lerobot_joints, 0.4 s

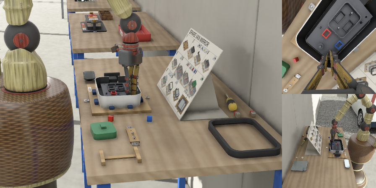R joints 22 -2 38 114 0 30 47, 404 -147 61, 0 0 -100, 93 37 0, 8. Torso joints 229. Base. Camera -467 -1617 658, 50 80 -33, 85 -53 1
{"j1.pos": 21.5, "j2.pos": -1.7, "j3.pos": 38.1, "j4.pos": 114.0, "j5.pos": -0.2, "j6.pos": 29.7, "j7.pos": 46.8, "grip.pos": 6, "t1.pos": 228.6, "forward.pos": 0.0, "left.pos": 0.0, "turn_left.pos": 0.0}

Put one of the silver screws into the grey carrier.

{"j1.pos": 21.6, "j2.pos": -1.3, "j3.pos": 38.2, "j4.pos": 113.5, "j5.pos": 0.4, "j6.pos": 29.5, "j7.pos": 100.2, "grip.pos": 4, "t1.pos": 228.5, "forward.pos": 0.2, "left.pos": 0.1, "turn_left.pos": 0.0}
